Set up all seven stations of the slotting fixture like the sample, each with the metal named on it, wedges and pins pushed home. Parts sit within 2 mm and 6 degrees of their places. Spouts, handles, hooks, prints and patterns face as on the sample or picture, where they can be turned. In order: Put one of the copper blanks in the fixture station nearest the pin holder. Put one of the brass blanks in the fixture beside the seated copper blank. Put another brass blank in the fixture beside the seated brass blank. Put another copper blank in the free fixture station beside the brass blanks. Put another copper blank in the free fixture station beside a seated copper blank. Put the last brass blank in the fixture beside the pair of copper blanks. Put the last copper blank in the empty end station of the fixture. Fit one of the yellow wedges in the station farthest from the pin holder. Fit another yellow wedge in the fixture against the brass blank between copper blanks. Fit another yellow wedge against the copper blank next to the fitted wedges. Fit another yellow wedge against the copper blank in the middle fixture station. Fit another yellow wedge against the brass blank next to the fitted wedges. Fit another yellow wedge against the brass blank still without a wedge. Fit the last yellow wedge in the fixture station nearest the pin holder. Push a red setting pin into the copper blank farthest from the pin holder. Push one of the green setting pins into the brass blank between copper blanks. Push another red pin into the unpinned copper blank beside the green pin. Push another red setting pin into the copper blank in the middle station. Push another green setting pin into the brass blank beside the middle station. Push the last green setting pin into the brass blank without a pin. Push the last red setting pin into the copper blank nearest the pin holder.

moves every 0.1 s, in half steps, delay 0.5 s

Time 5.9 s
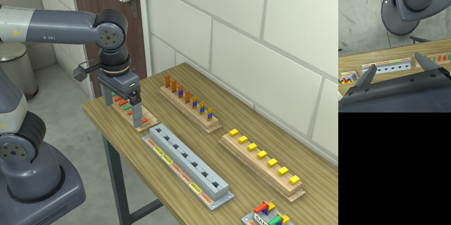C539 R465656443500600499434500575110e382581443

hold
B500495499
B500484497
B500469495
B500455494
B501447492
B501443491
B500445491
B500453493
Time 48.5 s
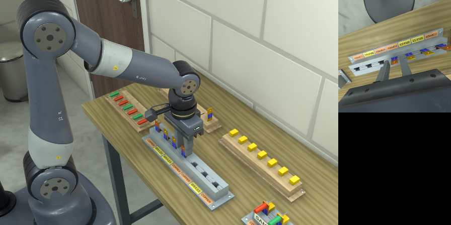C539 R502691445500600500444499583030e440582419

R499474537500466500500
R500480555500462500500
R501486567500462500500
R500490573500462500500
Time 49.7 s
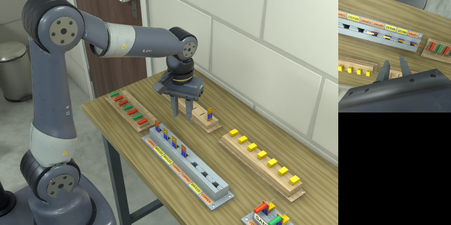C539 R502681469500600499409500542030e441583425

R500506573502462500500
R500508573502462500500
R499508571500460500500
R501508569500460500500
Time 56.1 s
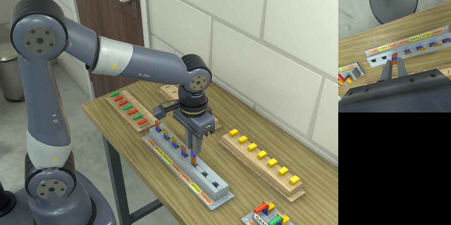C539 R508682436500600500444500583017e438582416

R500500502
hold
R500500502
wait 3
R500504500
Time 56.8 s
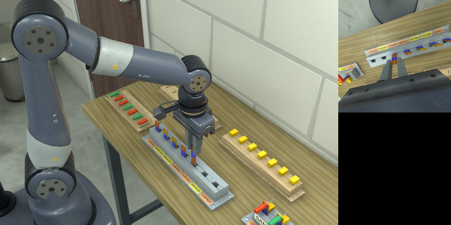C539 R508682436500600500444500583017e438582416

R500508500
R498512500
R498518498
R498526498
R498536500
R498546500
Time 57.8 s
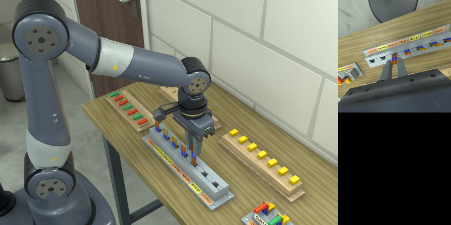C539 R508683436501600500444500583017e439582416

hold
R495530497
R495520497497500505500
R495510497
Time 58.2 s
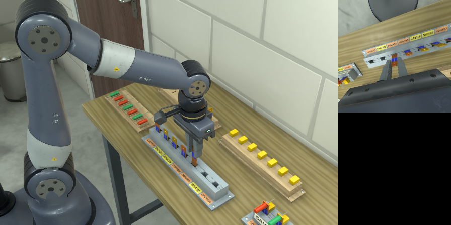C539 R509686437502600501444501583018e440582416

R495500497499500504500
R498484498
R498484498
hold
hold
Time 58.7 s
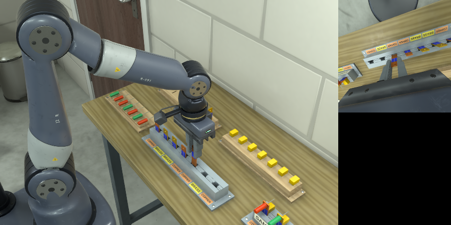C539 R508686437500600500444500583017e440582416

hold
R498496498502500498500
R498494498503500493500
R498496498505500493500
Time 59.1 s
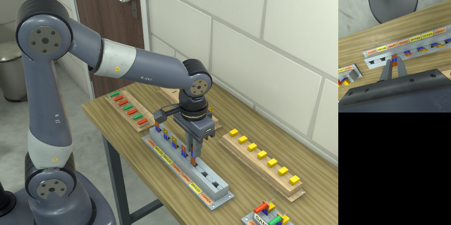C539 R508684436499600500444500583017e440582416

R500500498505500493500
R500500498
hold
hold
hold
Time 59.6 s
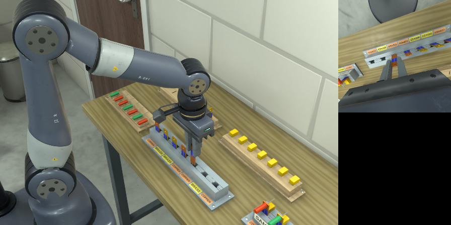C539 R508684436501600501444500583017e438582416

hold
hold
R498500498
R498502498
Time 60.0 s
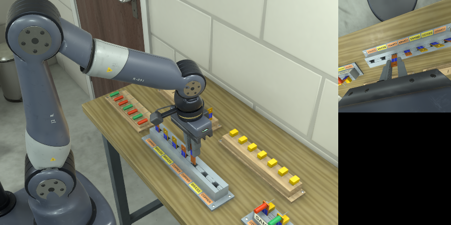C539 R508684436505600503444500583017e436581415

R498504500
R500506500
R500508500
R500508500
R500508500
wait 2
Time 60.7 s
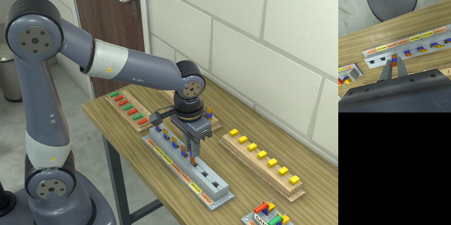C539 R507684436505600503444500583017e436581415

R500510498
R500518498
R500528498
R500536500
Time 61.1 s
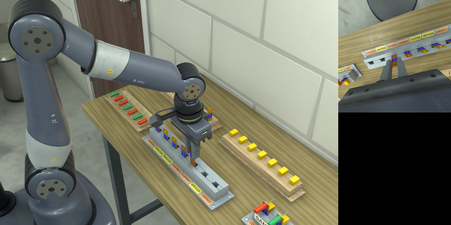C539 R507686436505600503444500583017e437582415

R500542500
R500546498
hold
R504502501500500500500
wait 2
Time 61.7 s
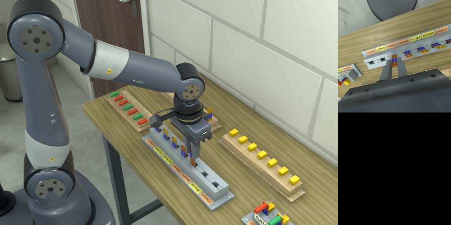C539 R508686436505600503444500583017e437581415

R500500498
hold
hold
R500500500
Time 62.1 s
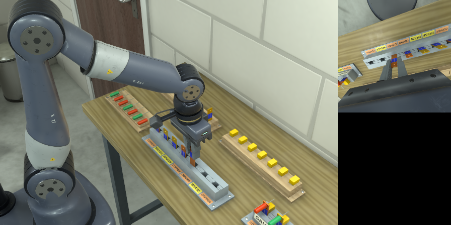C539 R508686436506600504444500583017e437582415

R500502500
R500506500
R500508500
hold
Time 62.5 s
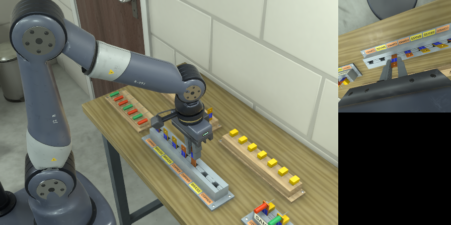C539 R508686436506600504444500583017e437582415

R500502498
hold
hold
R500504500
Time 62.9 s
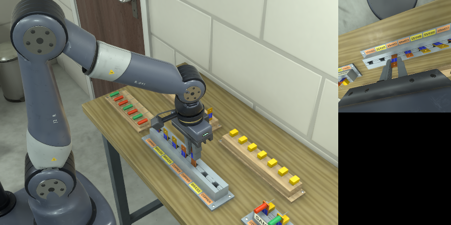C539 R508687437506600503444500583017e438582416

R500508500
R500510500
R500508500
hold
R500502500
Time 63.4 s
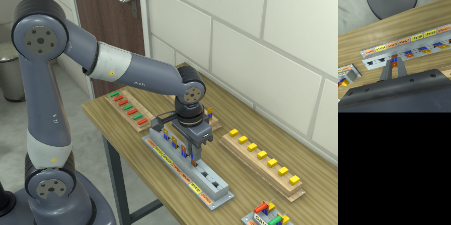C539 R508688436506600504444500583017e438582416

hold
hold
R500506498
R500512498
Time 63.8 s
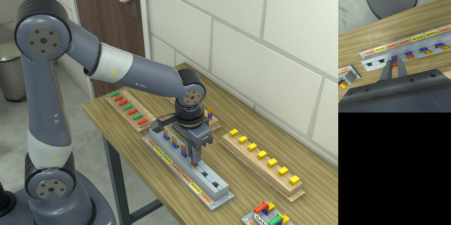C539 R508690436506600504444500583017e439582416

R500516500
R500514500
R500508500
R500504500
hold
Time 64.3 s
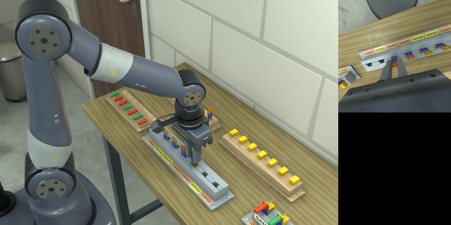C539 R508690436506600504444500583017e440582416

R500502500
hold
hold
R500502500500500500513
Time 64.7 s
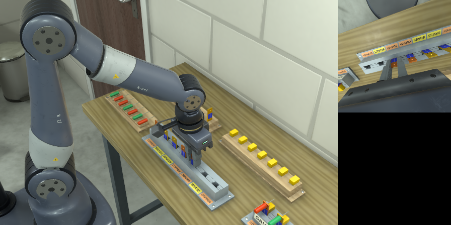C539 R508693436506600504444500583017e441582417

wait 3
R500490498
R500472498
R500458502500492500500
R501454508498480500500
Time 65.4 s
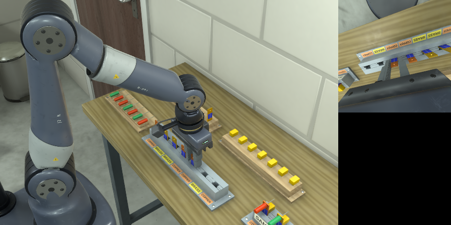C539 R508693437506600504444500583023e442583417

R504460520498470500500
R510468533498464500500
R514476542498462500500
R515484548498462500500
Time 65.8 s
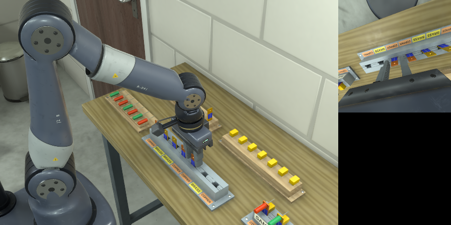C539 R508692436506600503444500583030e440582416

R514490550498462500500
R516494552498460500500
R516496552498460500500
R516500550498462500500
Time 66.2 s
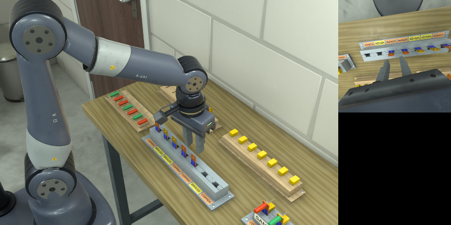C539 R509682441505600503428501570030e437582416

R514502550498462500500
R516504550498462500500
R516506550500460500500
R516506550500460500500
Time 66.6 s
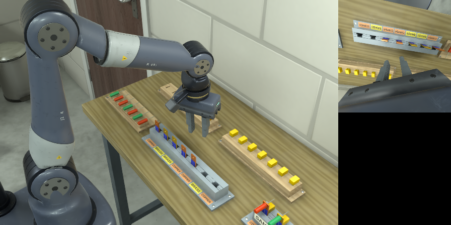C539 R513680452504600503411502546030e442583420

R514506550498462500500
R514508550498462500500
R516510550500462502500
R516512550500462502500
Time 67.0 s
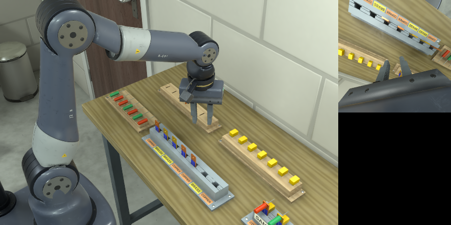C539 R516680463502600501402502518030e448585425

R513514546500462500500
R512514541500460500500
R510514529500462500500
R506516519500466500500
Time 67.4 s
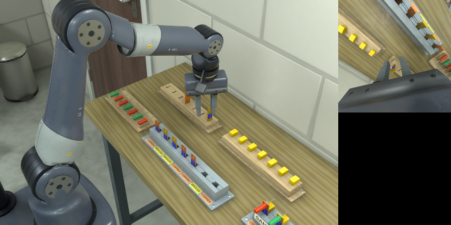C539 R519682474502600501401502488030e454588432

R502518510500476500500
R500520502
R500522498500498500500
R500518498
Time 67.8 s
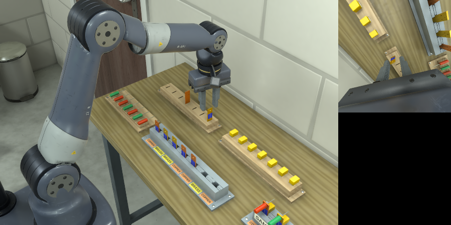C539 R522685485500600500408500460030e460593438

R498510498
R498504498
R500500498
hold
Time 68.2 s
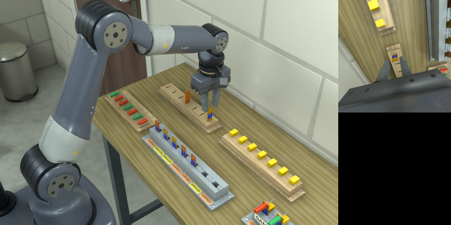C539 R523689488500600500417500444030e462595441

hold
hold
hold
hold
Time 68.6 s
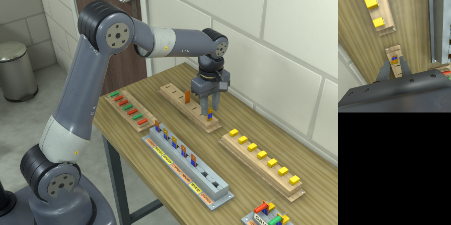C539 R523692487500600500417500444030e463595441

hold
R497498496
hold
R500498498
hold
R500500498500500500470
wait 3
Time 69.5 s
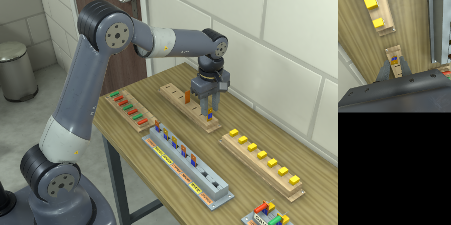C539 R523692487500600500417500444030e463595441

R500496498
R500484498
R500472498
R498464498
R498462498500502500500
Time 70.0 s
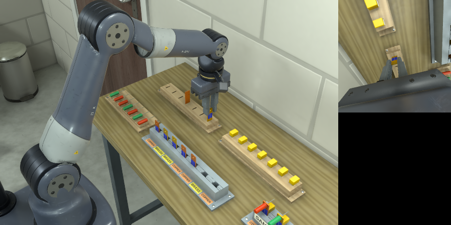C539 R523692487500600500417500444017e463595441

R499466492500512500500
R497472482500526500500
R494476467500534500500
R491482453500538502500
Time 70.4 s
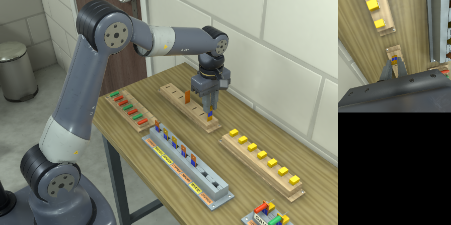C539 R523689487500600500417500444017e462595441

R491486443500540502500
R491488441500538500500
R490492439500538500500
R490494437498538500500
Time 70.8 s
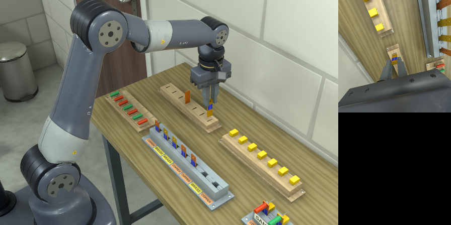C539 R523682486500600500412500452017e460593438

R490494439498538500500
R490494439500538500500
R490496437500540500500
R490498437500540500500
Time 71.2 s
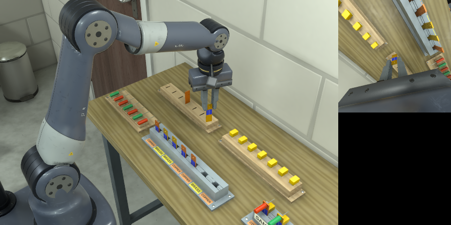C539 R521679474499600501402500479017e455589432

R490500439498538500500
R490500439498538500500
R490500439500538500500
R488500439500538500500
